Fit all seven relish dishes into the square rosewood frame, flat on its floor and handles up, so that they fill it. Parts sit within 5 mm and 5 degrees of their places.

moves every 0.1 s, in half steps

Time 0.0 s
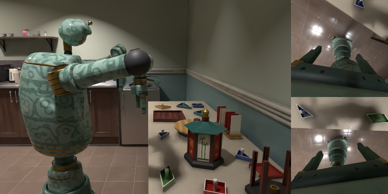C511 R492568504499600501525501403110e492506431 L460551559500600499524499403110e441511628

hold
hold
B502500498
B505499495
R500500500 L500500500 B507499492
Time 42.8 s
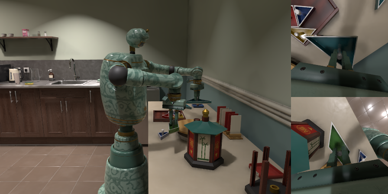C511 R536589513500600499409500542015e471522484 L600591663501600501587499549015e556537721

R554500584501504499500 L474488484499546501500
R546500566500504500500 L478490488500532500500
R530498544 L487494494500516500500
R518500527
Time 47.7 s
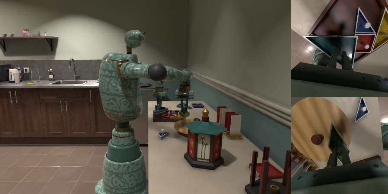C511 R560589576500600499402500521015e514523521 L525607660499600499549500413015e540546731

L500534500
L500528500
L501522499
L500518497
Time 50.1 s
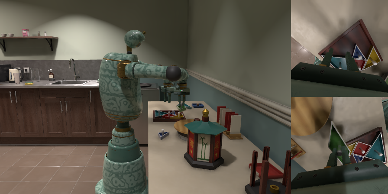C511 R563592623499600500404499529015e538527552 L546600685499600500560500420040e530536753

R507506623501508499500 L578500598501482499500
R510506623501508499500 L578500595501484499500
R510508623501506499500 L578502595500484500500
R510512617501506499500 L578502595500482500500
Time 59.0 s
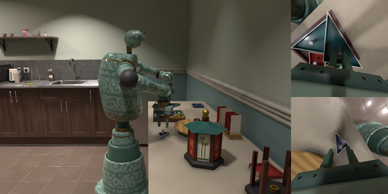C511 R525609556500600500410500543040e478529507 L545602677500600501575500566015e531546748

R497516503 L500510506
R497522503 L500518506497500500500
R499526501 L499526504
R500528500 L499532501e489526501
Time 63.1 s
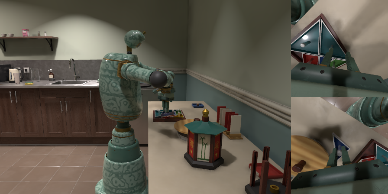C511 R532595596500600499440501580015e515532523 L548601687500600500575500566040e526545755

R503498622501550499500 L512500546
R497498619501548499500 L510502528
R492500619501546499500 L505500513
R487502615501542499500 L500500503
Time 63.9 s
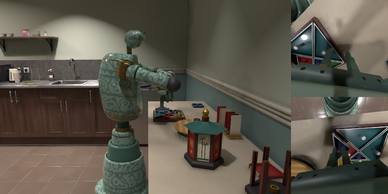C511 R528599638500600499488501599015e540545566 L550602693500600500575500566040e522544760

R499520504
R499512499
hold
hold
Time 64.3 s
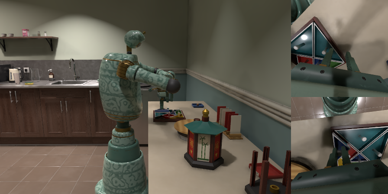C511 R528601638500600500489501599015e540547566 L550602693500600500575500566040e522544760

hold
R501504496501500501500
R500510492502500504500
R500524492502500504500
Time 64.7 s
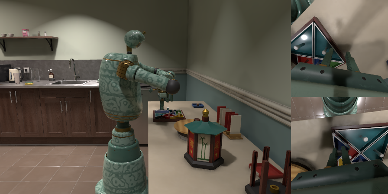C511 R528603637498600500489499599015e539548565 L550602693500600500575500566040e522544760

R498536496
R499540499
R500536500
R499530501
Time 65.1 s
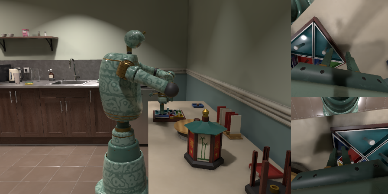C511 R528612637498600500489499599015e537553564 L550602693500600500575500566040e522544760

R499522504e497506503
R499518504e500498503
R500516500e501498501
R500514500e500502500
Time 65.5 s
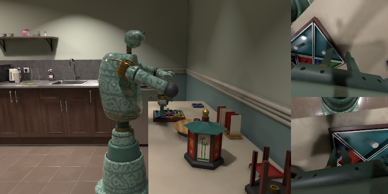C511 R528616637498600501489499599015e537554565 L550602693500600500575500566040e522544760

R500508500e500502500
R500506500
hold
hold
R499504499501500501526 L500490508500500500540
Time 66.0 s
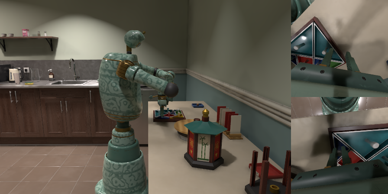C511 R528616637498600500489499599015e537554565 L550602693500600500575500566040e522544760

R499500499 L500480521500500500540
R500494500 L501464541500500500540
R500488500 L501450555500500500530
R499484501 L500446559
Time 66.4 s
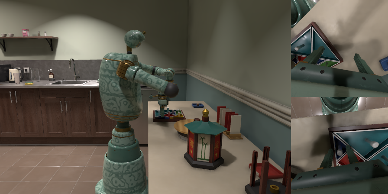C511 R528615637498600501489499599041e537553564 L550595701500600500575500566110e517538766

R500476500500500500540 L501450555
R500450494500500497540 L500464538
R499426486500500497540 L500478524
R498412466500500497500 L499490510
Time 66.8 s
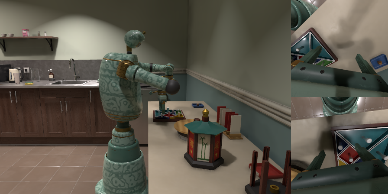C511 R528605636499600501489499599109e539547563 L550587710500600500575500566110e511533771

R497412443
R497426435
R496444439
R495464455 L499500501
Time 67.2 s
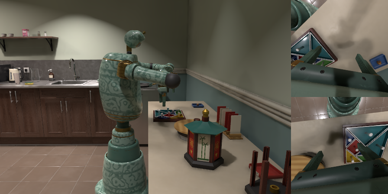C511 R528589623500600501489499599110e537536551 L550586710500600500575500566110e510533771

R497480473
R499492489
hold
R499500499
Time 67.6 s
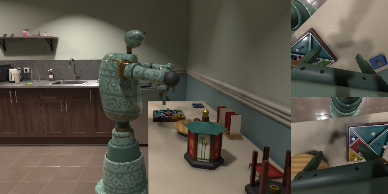C511 R528586620500600501489499599110e535534547 L550586710500600500575500566110e510533771

hold
hold
R500498500
hold
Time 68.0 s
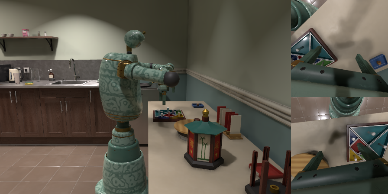C511 R528586620500600501489499599110e535534547 L550586710500600500575500566110e510533771

hold
hold
hold
hold
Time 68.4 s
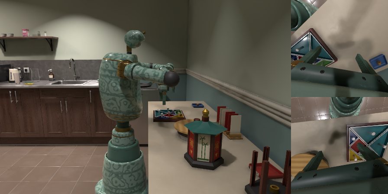C511 R528586620500600501489499599110e535534547 L550586710500600500575500566110e510533771

done
